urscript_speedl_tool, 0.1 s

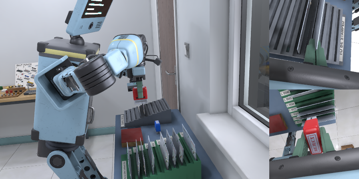R -4 311 1013, 0 100 2, 6 2 -100, 26. L -30 556 1716, 8 71 -70, -100 4 -6, 0. Base. Camera 681, -2 27 96, 100 8 0

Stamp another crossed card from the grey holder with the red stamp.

speedl(in_tool([0.000, 0.000, 0.000, 0.00, 0.00, 0.00]), a=5) # right
rq_move(255) # right
speedl(in_tool([0.109, 0.034, 0.069, -0.12, 0.03, -0.37]), a=5) # left
rq_move(254) # left
set_base([0.000, 0.000, 0.00])
